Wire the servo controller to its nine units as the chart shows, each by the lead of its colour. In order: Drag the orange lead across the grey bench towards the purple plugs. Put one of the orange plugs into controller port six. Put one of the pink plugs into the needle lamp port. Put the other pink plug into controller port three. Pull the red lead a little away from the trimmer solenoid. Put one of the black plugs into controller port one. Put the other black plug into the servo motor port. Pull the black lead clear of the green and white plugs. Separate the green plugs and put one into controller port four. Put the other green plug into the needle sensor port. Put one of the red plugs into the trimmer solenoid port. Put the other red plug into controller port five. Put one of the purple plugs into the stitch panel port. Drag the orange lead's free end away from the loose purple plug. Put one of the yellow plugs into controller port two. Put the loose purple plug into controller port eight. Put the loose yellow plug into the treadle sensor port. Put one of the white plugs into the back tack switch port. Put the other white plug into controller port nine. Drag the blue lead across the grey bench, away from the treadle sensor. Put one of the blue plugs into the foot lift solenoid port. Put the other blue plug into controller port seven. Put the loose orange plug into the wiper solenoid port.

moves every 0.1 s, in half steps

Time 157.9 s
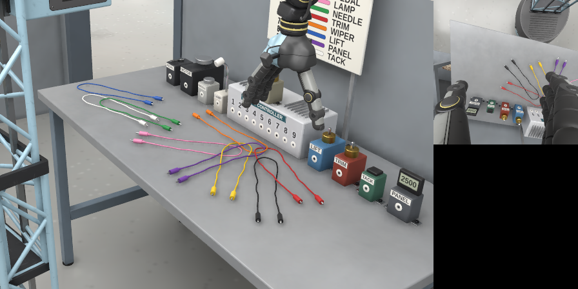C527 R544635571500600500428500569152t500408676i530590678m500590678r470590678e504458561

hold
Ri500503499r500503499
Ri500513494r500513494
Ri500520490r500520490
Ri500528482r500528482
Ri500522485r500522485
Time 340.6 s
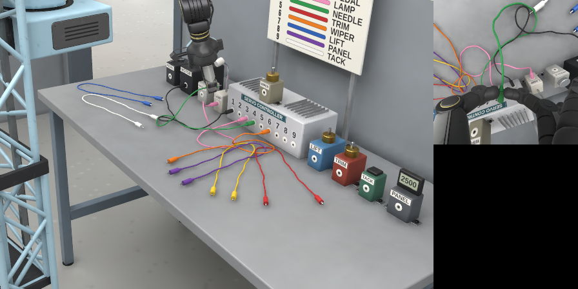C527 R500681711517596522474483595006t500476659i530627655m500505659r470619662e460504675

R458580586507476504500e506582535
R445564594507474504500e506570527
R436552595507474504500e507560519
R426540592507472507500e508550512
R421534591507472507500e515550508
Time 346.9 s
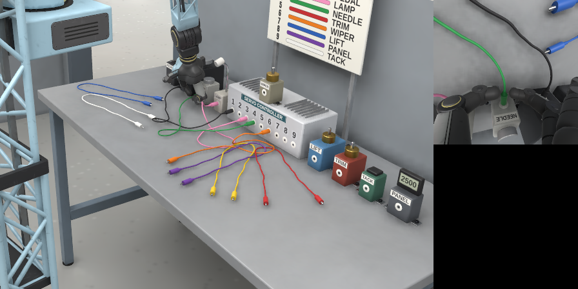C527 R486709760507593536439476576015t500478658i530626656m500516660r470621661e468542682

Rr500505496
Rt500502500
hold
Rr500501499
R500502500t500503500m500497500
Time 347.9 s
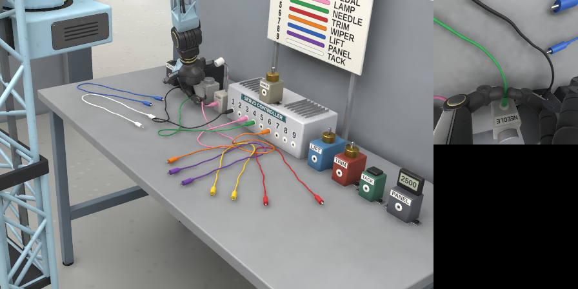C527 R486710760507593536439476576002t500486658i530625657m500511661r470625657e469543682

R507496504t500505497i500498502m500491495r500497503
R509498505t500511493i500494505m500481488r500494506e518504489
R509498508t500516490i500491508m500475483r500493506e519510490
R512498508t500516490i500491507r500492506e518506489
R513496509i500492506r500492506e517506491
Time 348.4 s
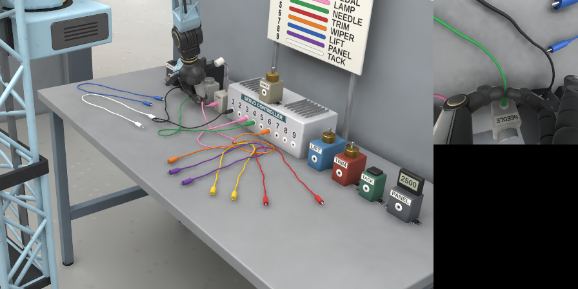C527 R487710760507593535439476576000t500486658i530616664m500509660r470617664e472545681

Rt500516490i500492506r500492506e512502492
Ri500492505r500492505
Ri500492505m500477484r500492505
Ri500494504r500492505
R506498503t500515490i500498501m500479486r500497502
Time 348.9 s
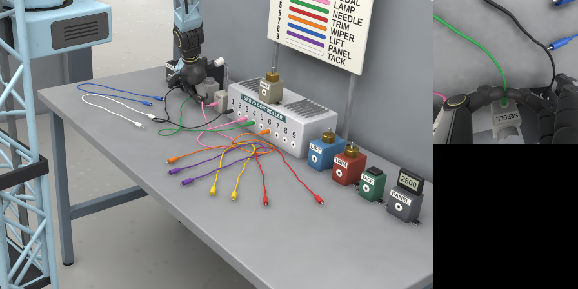C527 R487710761507593536439476575000t500486658i530606671m500508659r470607670e473545680

R501500501t500508494i500507495m500489492r500504498
R499500499t500499498i500516488m500502499r500512492
Rt500495500i500519486m500508501r500510493
R494492497500502500500t500495500m500509501r500509493
R488476492t500495500m500508501r500506495
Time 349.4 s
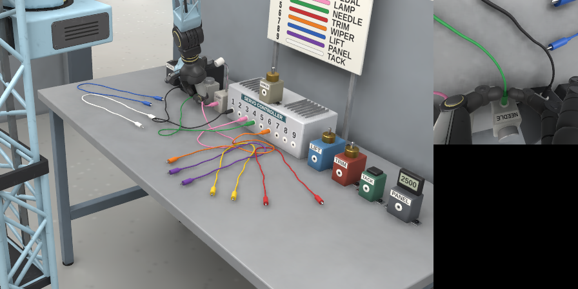C527 R487709760507593536440475576010t500482658i530624658m500516660r470618663e471544681

R476454484t500498500m500503501r500505496
R460432470r500505496
R469430445m500499500r500504496
R503450416497502497500
R542476393496504499500
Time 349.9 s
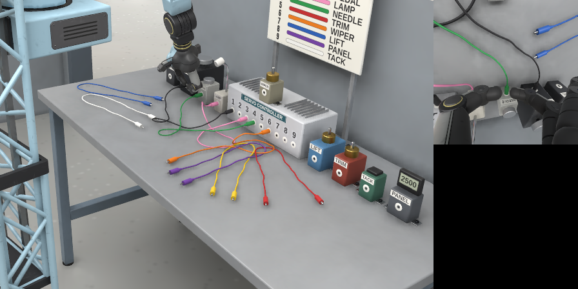C527 R483695746508593536440476576013t500481658i530625657m500517660r470621660e455524685

R565490386496506499500r500505496e497470492
R575496387496506499500m500499500
R572498393494506497500r500504496
R576498394494506497500r500501499
R579500394496506499500
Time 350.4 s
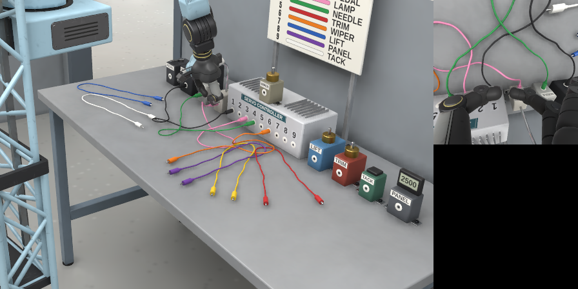C527 R502693718511594532444480580013t500481658i530625657m500517660r470625656e459519682

R578502392497506497500
R577502394497504497500e541502478
R577500397496504499500e549504472
R581500395496506499500e558504466
R582502394496506499500
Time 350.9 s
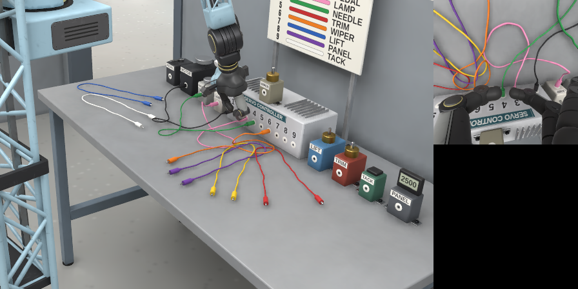C527 R523694690514595529447482583013t500481658i530625657m500516660r470625656e472519675

R580502397497506497500
R579502397497506497500
R578502398496506499500
R578502395496506499500e558512453
R579502394497506497500e556514453
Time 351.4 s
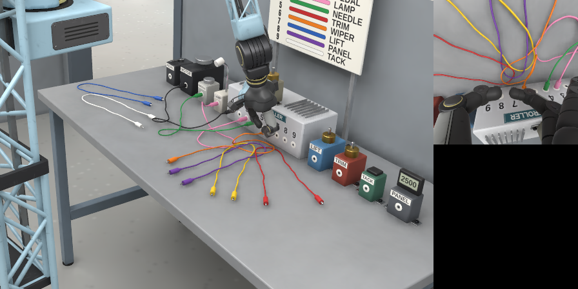C527 R543694663517595526451485586012t500481658i530625657m500516660r470625656e488521663

R578504395497504497500e555514450
R578504395496506499500e557516446
R578504395496506499500
R577504394497506497500
R575504395497506497500
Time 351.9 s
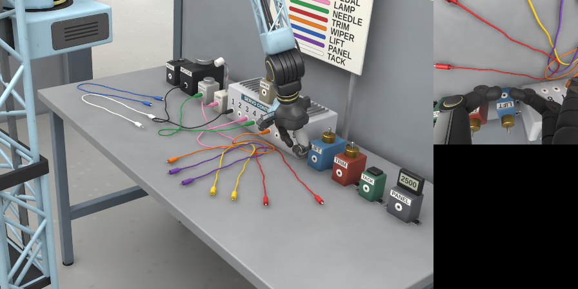C527 R563696635519596522455489589012t500481658i530625657m500516660r470625656e503526648

R577508397
R574510405497504497500
R565518416497504497500
R547524442499504499500
R530528473
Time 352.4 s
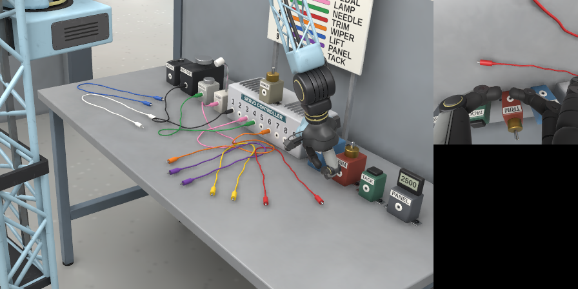C527 R579700615520596520458490590012t500481658i530625657m500516660r470625656e514534634

R514524494
R504512501
hold
hold
hold
hold
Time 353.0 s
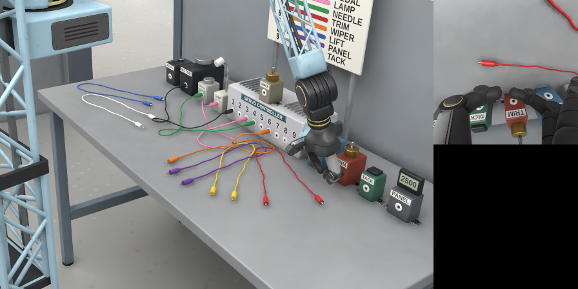C527 R581703615521596520459491591012t500481658i530625657m500516660r470625656e515537633

hold
R501498501
hold
hold
hold
R498516496499504501500
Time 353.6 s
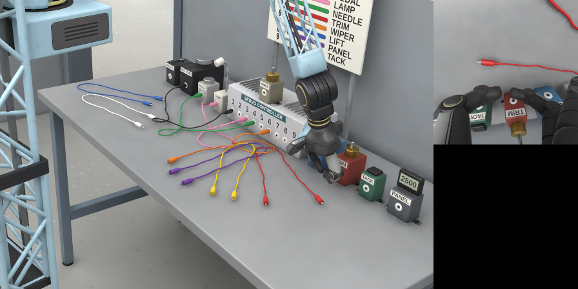C527 R581702615521596520458491590012t500481658i530625657m500516660r470625656e515537633

R495532493497508500500e500530508
R495550490497510500500
R495556490500510500500
R497548495
R497534497
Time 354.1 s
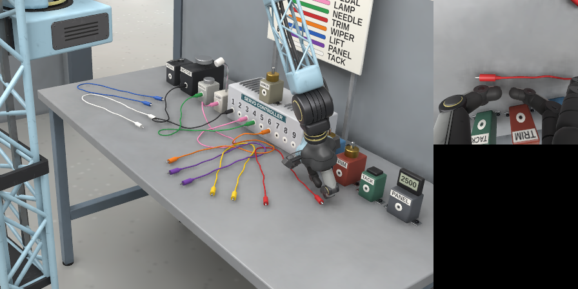C527 R580714613521596517465491593012t500481658i530625657m500516660r470625656e517547633

R490516496
R480506493499500499500
R470500489
R464500486
R465500488t500500501
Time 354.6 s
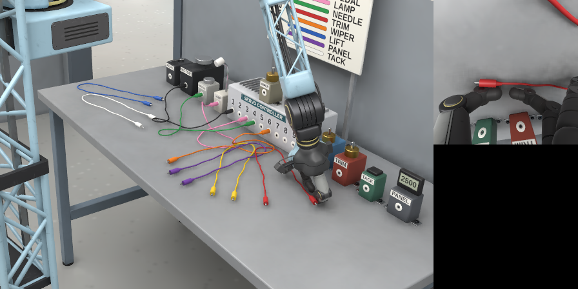C527 R574716611522596516465492593012t500481658i530625657m500516660r470625656e516548634

R475500491
R487500496
hold
hold
hold
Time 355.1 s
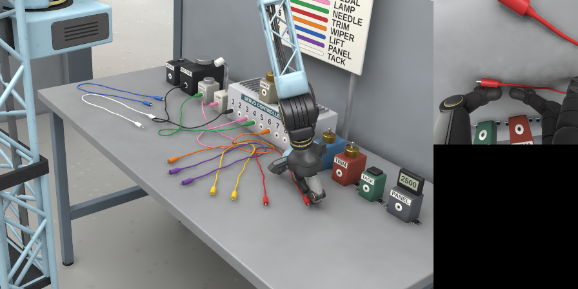C527 R571716610522596516465492593012t500481658i530625657m500516660r470625656e515547635

R500486500t500497500m500504500
R499470499500502500500t500493500m500506500
R500446494500512500500t500494500
R497434489500526500500t500496500
R493438483501542501500
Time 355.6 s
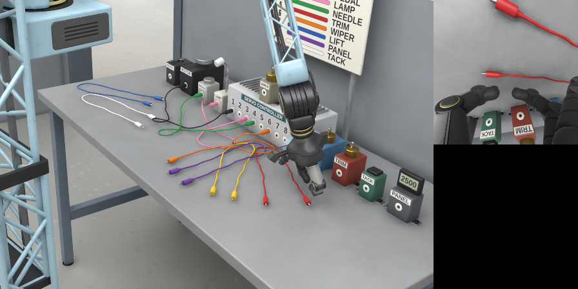C527 R571706608524596514474492596023t500476658i530625657m500522660r470625656e514537635

R490454478501554501500
R492466476500558500500
R493474478500558500500
R496492486500550500500
R504512493499540501500
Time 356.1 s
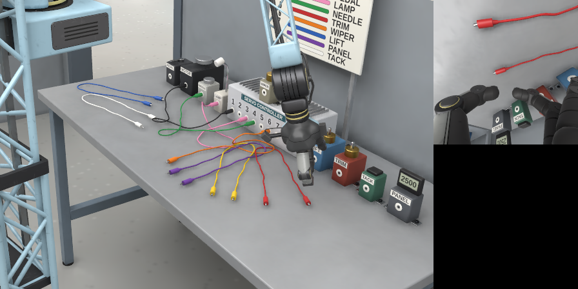C527 R569698603528596502523491597024t500475658i530625657m500522660r470625656e513526632

R508524500499522501500
R509524502
R502516504
hold
hold
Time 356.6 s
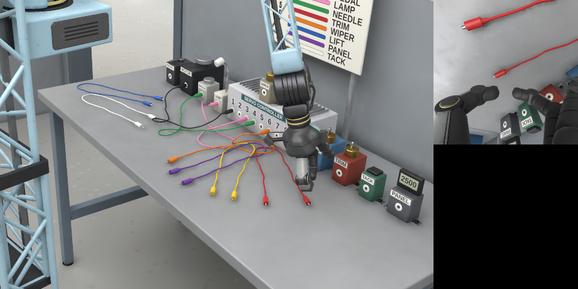C527 R570703603528596499532492594024t500475658i530625657m500522660r470625656e515529631

hold
R491496495500510500500
R484492491500522500500
R478486488501540499500
R475480489501554499500
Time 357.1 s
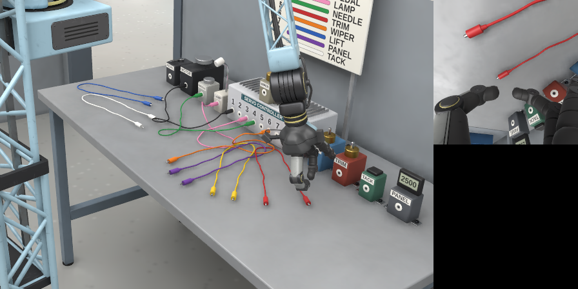C527 R568701601527596495547491588024t500475658i530625657m500522660r470625656e514527631

R486478495500566500500
R500480506500568500500
R509496514500560500500
R514512518500548500500
R512524514500528500500
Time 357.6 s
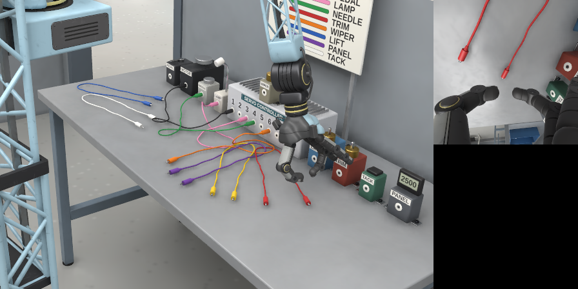C527 R567699602521596481586491551024t500475658i530625657m500522660r470625656e515524628

R510526507
R503518503
hold
R500500500500500500500
hold
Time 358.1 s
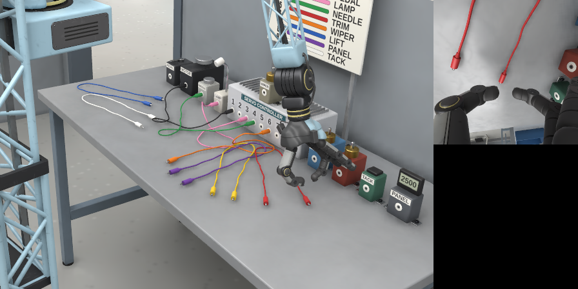C527 R569703603521596480588491547024t500475658i530625657m500522660r470625656e516527628

hold
R500510500
R500524500
R500538500
R500546500
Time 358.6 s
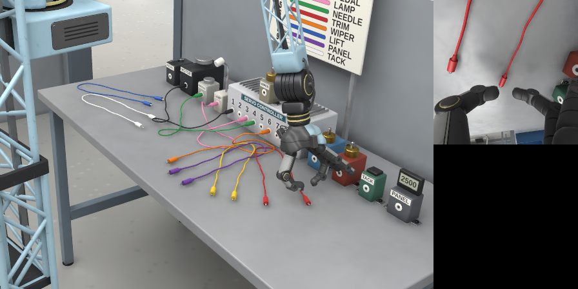C527 R569707603520596480588491547024t500475658i530625657m500522660r470625656e517532628

R500548500
R499544499500498500500
R500532500
R500520500
R500510503
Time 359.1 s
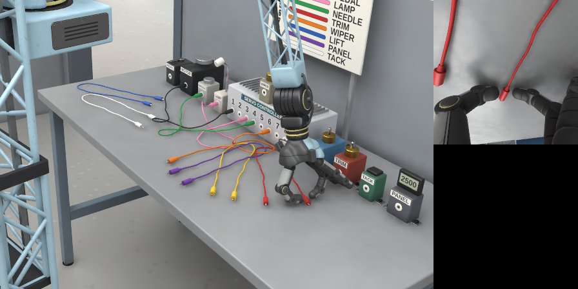C527 R569716603520596480588492548023t500476657i530625657m500522660r470625656e518541629

hold
hold
R500504503t500504502m500496500
R500502503t500505502m500495500
R500504503m500495500
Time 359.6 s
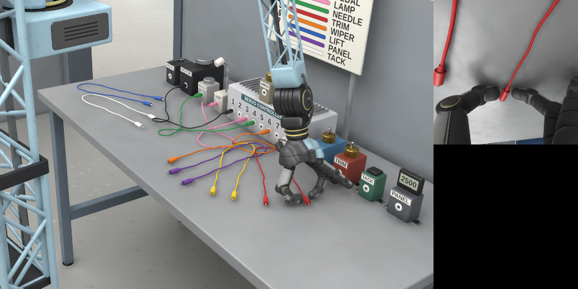C527 R568716603520596480587492548018t500478657i530625657m500520660r470625656e518540629

R501506501t500503501m500495500
R501508501t500502501m500495500
R501508501t500502501m500495500
Rt500499500m500496498r500499501
Rt500505498i500497503m500488493r500495504
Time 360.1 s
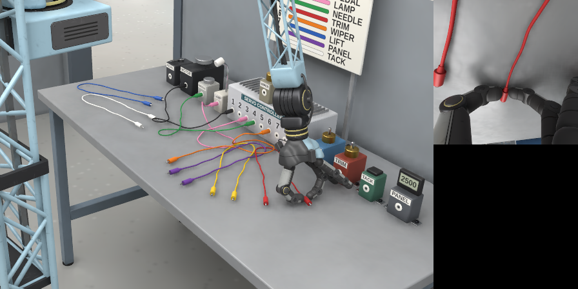C527 R568716603520596480588492548010t500482656i530625657m500515661r470625657e518541629

Rt500510494i500493506m500480486r500493506
Rt500512494i500491508m500479486r500493506
Rt500514494i500492507m500479488r500492506
Ri500492506r500492506
Ri500491506r500492506
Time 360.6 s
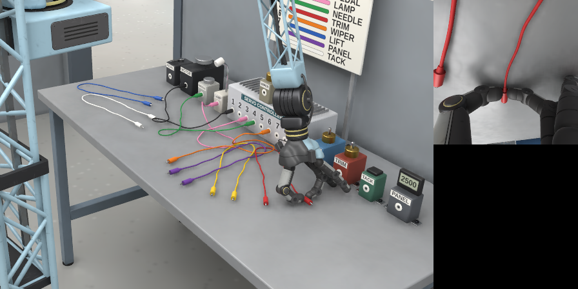C527 R569716603520596481587491548006t500482656i530616664m500512659r470615665e518541629

Rt500515493m500478487r500492505
Ri500497502m500478486r500497502
Ri500509493r500512490
Rt500514492r500514490
Ri500510491m500477485r500513490
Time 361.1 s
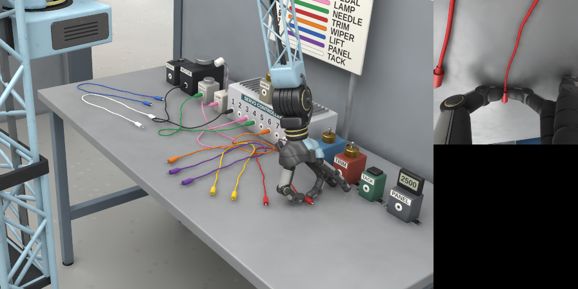C527 R569716604521596481587490548006t500483657i530617664m500513660r470618663e518541629

Rt500511494i500509492r500509493
Ri500503497
Ri500502498
hold
hold
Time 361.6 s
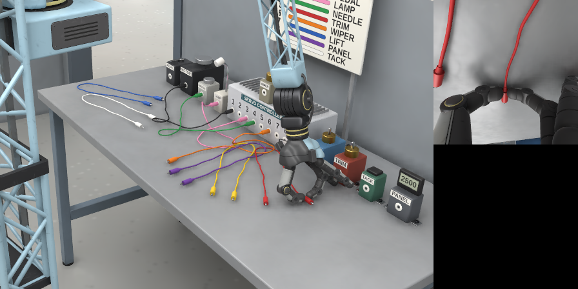C527 R569716604520596481588491548006t500483657i530618662m500512660r470626656e518541629

hold
Ri500505495
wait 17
R491488495
R485468489500498500500
R479444484501482499500
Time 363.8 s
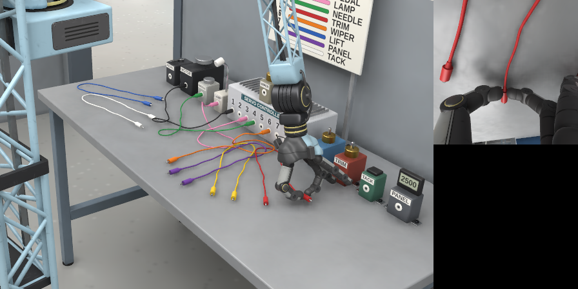C527 R567712602521596481587491549005t500483657i530618663m500512659r470626656e517538629

R472432483503462497500
R478446488505442497500e472456534
R492468500507428495500e477490538
R505486510507422498500e491508519
R514492515507420498500
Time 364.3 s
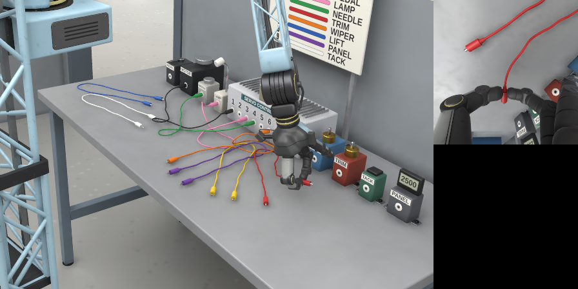C527 R564702602529596502544485588005t500483657i530618663m500512659r470626655e512530637

R519496517508420500500
R525498523510422501500
R530500527510422501500e524520465
R533502529510422504500e522530469
R539504535509422505500
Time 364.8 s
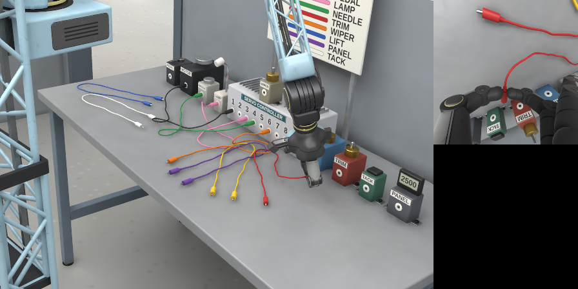C527 R571701610516595527476477594005t500483657i530618663m500512659r470626655e516535631

R547506537509426505500
R550516540506438505500
R549524538504454504500
R540526533504476501500
R528522520
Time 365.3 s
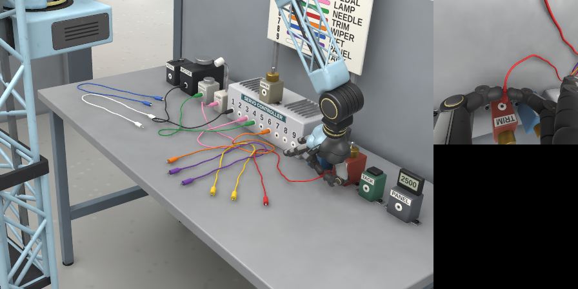C527 R582706619500594535440472575005t500483657i530618663m500512659r470626655e519548627

R515512511501500499500
hold
hold
hold
R507506507494498497500
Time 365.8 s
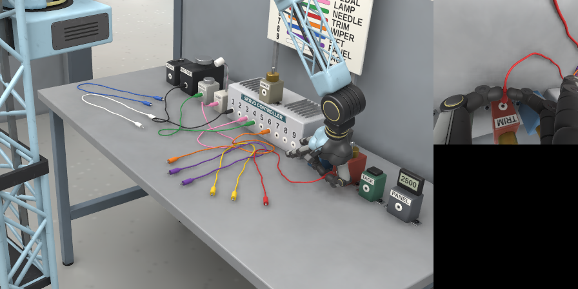C527 R583707620500594535440472575005t500483657i530618663m500512659r470626655e520550627

R516514515490494499500
R517512518493494499500
R515506511
R512498505499500499500
R506498505
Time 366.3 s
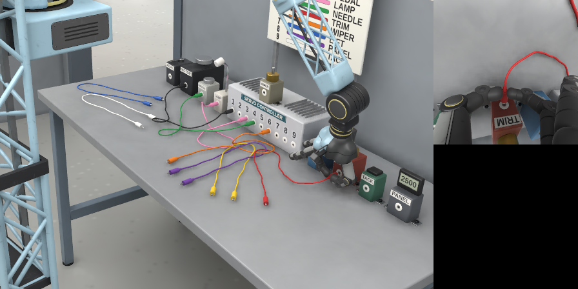C527 R587709623500595530438476574005t500483657i530618663m500512659r470626655e518554630

R502500504
hold
hold
hold
R502502504
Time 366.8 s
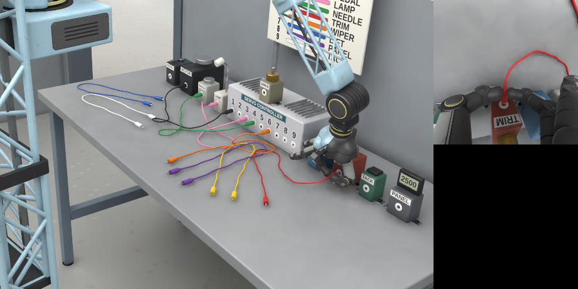C527 R587709623500595530438476575005t500483657i530618663m500512659r470626655e518554631

R505504507
R506506505
R504504504
R506502505
R509500508
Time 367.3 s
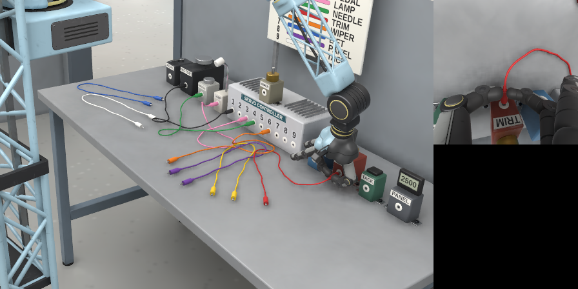C527 R588710624500595530438476575005t500483657i530618663m500511659r470626655e518556631

R511498512501496499500
R514496515503494497500
R515494516503494497500
R517494518501496499500
hold
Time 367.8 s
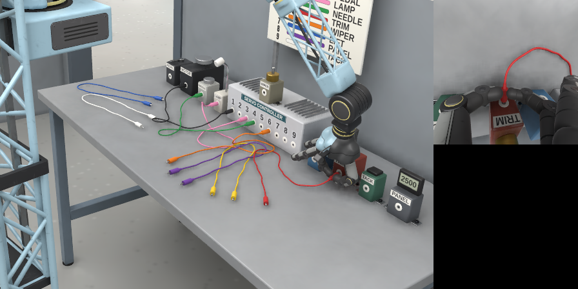C527 R589711625500595531435476572005t500483657i530618663m500511659r470626655e518557630

hold
hold
R506494511
R500494506
R490494499
R481494491
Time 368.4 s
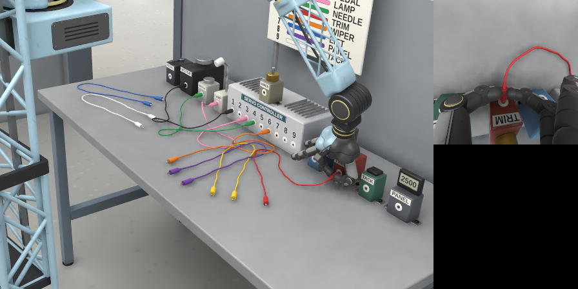C527 R589710625500595531435476572005t500482658i530618663m500510659r470626655e518556630

R474496484
R475494483
R481498485
R490500491
R496500496
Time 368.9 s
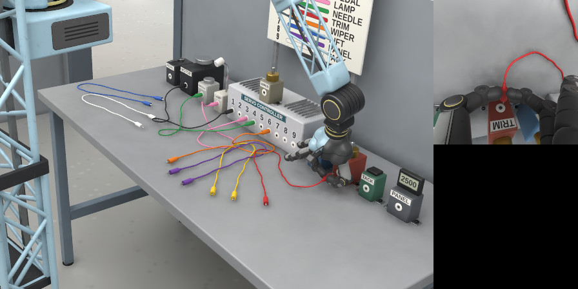C527 R583709622500595531435476572005t500482658i530618663m500510659r470626655e518552630

hold
hold
hold
R481496485497504495500
R463494472492510488500
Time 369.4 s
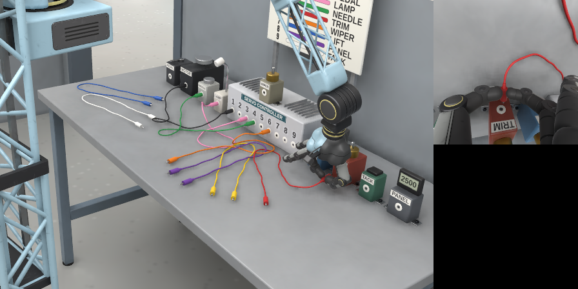C527 R581709620503595530435479573005t500482658i530618663m500510659r470626655e518551631

R459500471489516482500
R468508479488516481500
R482510487489510488500
hold
hold
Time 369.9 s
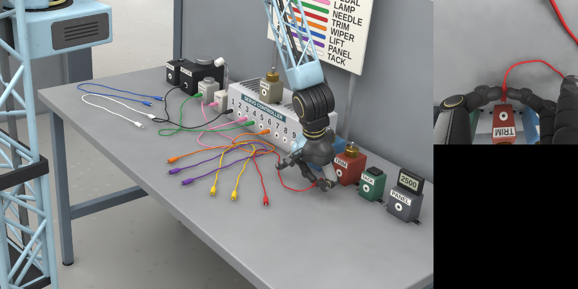C527 R576710615516596522441491580005t500482658i530618663m500510659r470626655e516544634

R499500501500500500500
hold
hold
R500514500
R501528499
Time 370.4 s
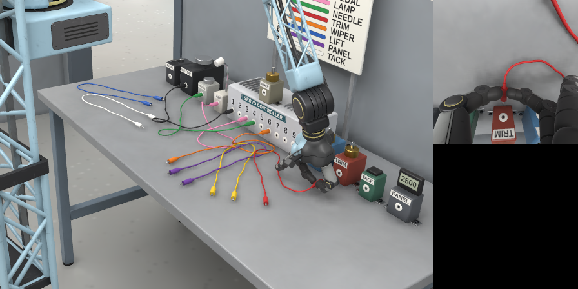C527 R576712616516596522441491580005t500482658i530618663m500510659r470626655e516545635

R499532499501500499500
R499524499
R499514499
hold
hold
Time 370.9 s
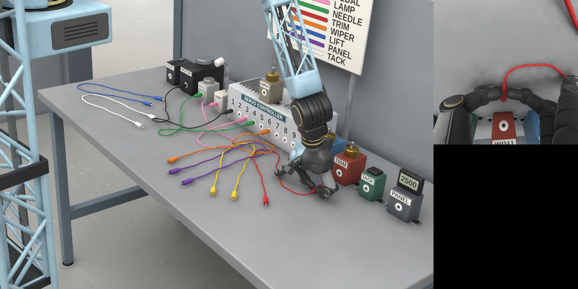C527 R576716616516596523441491580005t500482657i530618662m500511659r470626655e517549633

Rt500503500m500487492r500498501
R500508500t500498501i500506494m500508501
R500506500t500494501i500507493m500513501r500499501
R500502500t500492501i500508492m500517501
R500482500t500491501i500509491m500512500
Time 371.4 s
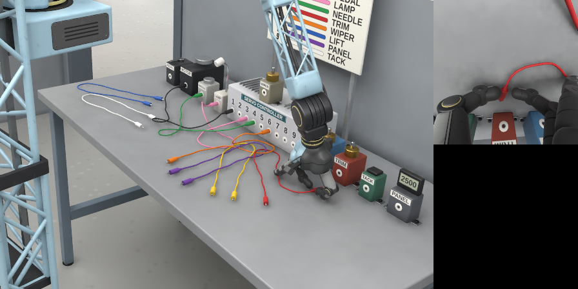C527 R576716616516596523441491580022t500478658i530621661m500523660r470625656e517550633

R499460499499494499500t500492501i500509490m500503500
R497442495499476499500t500498500i500506494m500498500
R493442493500460500500t500501500
R494456495500460500500i500503497m500497500
R496476496499470501500t500502500
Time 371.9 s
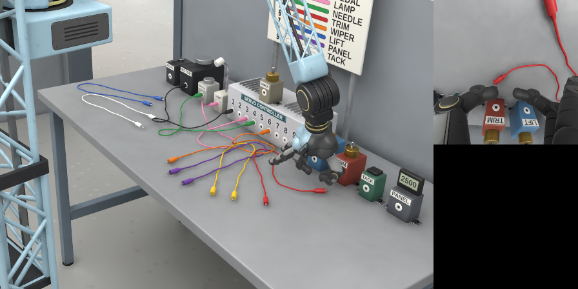C527 R575703614511596526423492563025t500474658i530623659m500523660r470625657e515540634

R499490499500484503500m500499500
hold
hold
hold
R499496501500508500500
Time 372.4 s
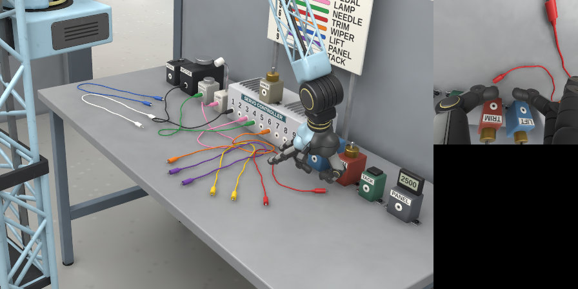C527 R575703614509596527420491560024t500475658i530623659m500522660r470625657e516540634

R500492500500518500500
R501484499500532500500
R503480500500544500500
R504476501501552499500
R504482501500554500500
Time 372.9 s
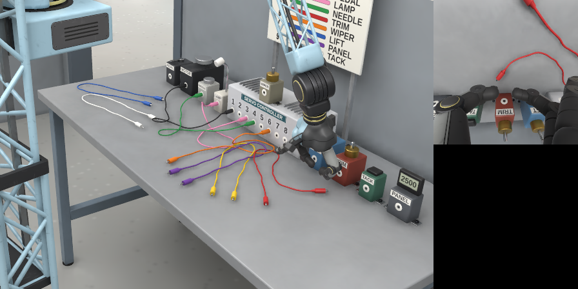C527 R575698614518596522447491584024t500475658i530623659m500522660r470625657e514534635

R504498498500546500500
R504516498499534499500
R503526500499518499500
R503524503500506500500
R503514503
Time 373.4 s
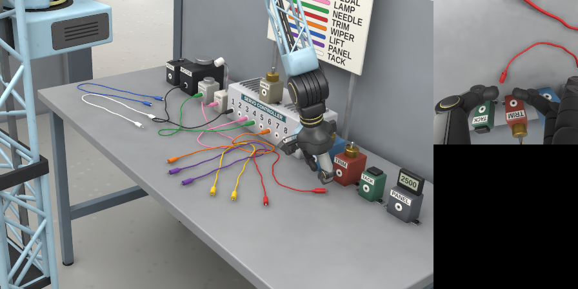C527 R577702614522596517466491593024t500475658i530623659m500522660r470625657e513535636

hold
hold
hold
R500512500
R500524500
